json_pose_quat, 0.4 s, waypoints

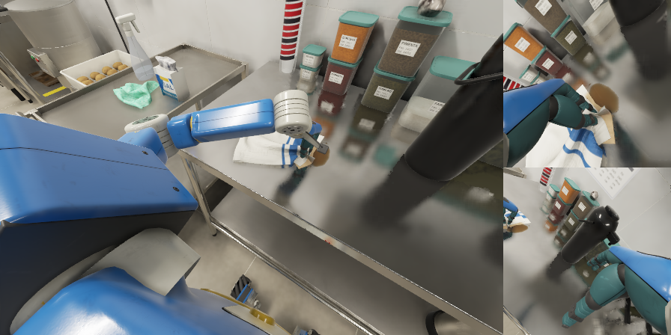R 438 -251 1158, 0 0 -100, 99 17 0, 96, tips 15 -12 123, 21 106 124, 4 106 125. L 553 158 877, 1 0 -100, -100 5 -1, 0, tips 15 -39 126, 22 -52 126, 4 -51 125. Base. Head 35 51. Camera 114 44 1327, 52 36 -78, 57 -82 0
{"right": {"position": [0.438, -0.251, 1.158], "rotation": [0.001, 0.643, 0.766, 0.001], "gripper": 0.096, "thumb": [0.015, -0.012, 0.123], "index": [0.021, 0.106, 0.124], "middle": [0.004, 0.106, 0.125]}, "left": {"position": [0.553, 0.158, 0.877], "rotation": [0.003, -0.689, 0.724, -0.005], "gripper": 0.000, "thumb": [0.015, -0.039, 0.126], "index": [0.022, -0.052, 0.126], "middle": [0.004, -0.051, 0.125]}, "base": [0.000, 0.000, 0.000], "head": [0.611, 0.887]}

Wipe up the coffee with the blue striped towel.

{"right": {"position": [0.439, -0.250, 1.157], "rotation": [0.003, 0.643, 0.765, 0.002]}, "left": {"position": [0.593, 0.143, 0.873], "rotation": [0.002, -0.689, 0.725, 0.001], "thumb": [0.019, -0.077, 0.106], "index": [0.018, -0.026, 0.113], "middle": [0.005, -0.040, 0.119]}}
